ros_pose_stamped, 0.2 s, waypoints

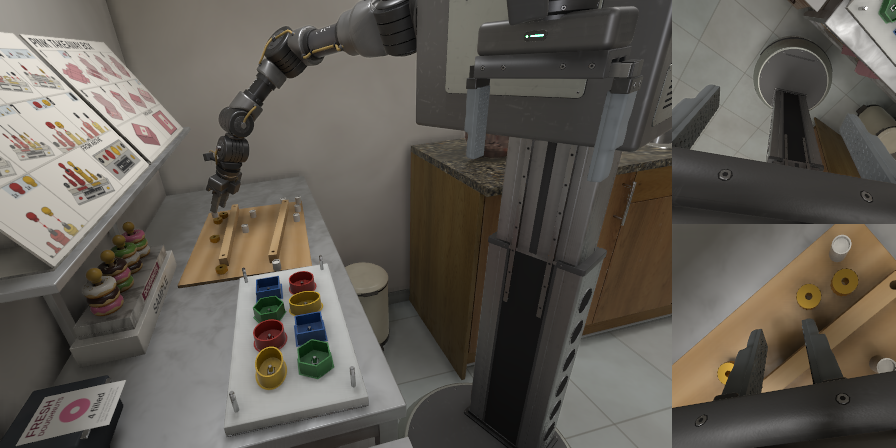R 363 -778 91, 26 -40 -88, -84 -55 0, 33. L 321 138 396, 0 0 -100, 0 -100 0, 110. Base. Camera 681 302 506, -52 -73 -44, -79 61 -8
right_pose: {position: {x: 0.3633, y: -0.7778, z: 0.0906}, orientation: {x: 0.852, y: -0.462, z: 0.218, w: 0.118}}
right_gripper: {position: 0.0332}
left_pose: {position: {x: 0.3211, y: 0.1376, z: 0.3960}, orientation: {x: -1.000, y: 0.000, z: 0.000, w: 0.000}}
left_gripper: {position: 0.1100}
base: {forward: 0.0000, left: 0.0000, turn_left: 0.000}

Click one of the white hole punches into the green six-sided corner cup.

right_pose: {position: {x: 0.3539, y: -0.8400, z: 0.0902}, orientation: {x: 0.830, y: -0.491, z: 0.228, w: 0.134}}
left_pose: {position: {x: 0.3214, y: 0.1377, z: 0.3959}, orientation: {x: -1.000, y: 0.000, z: 0.000, w: 0.000}}
base: {forward: -0.0001, left: 0.0000, turn_left: -0.001}
